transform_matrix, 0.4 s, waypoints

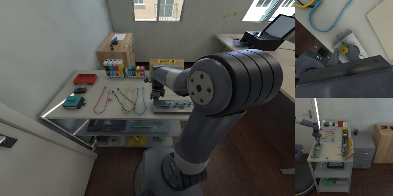R 421 95 80, 0 0 -100, 93 -37 0, 34. Base. Head 0 50. Camera 18 154 594, 64 0 -77, 0 -100 0
matrix: 0.365 0.931 -0.002 0.421 0.931 -0.365 -0.003 0.095 -0.004 -0.001 -1.000 0.080; gripper: 0.034
base: 0.000 0.000 0.000
head: -0.001 0.871

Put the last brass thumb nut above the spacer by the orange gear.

matrix: 0.191 0.982 0.003 0.442 0.982 -0.191 -0.002 0.059 -0.002 0.004 -1.000 0.109; gripper: 0.037
